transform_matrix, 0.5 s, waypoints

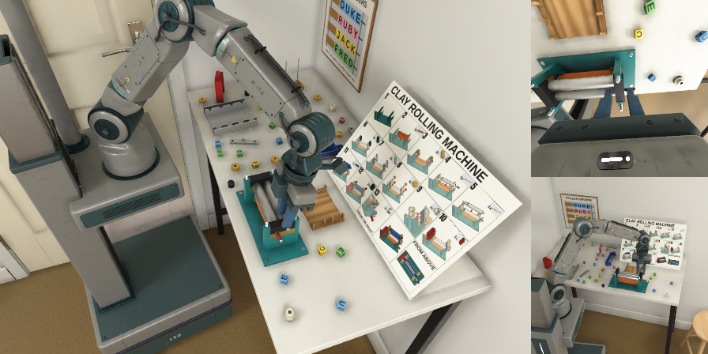R 311 -465 111, -20 3 -98, -15 -99 0, 27. Camera 24 -932 796, 32 62 -72, 89 -46 0
matrix: 0.969 -0.147 -0.198 0.311 -0.145 -0.989 0.027 -0.465 -0.200 0.002 -0.980 0.111; gripper: 0.027

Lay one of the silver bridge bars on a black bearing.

matrix: 0.969 -0.147 -0.199 0.312 -0.145 -0.989 0.027 -0.465 -0.200 0.002 -0.980 0.119
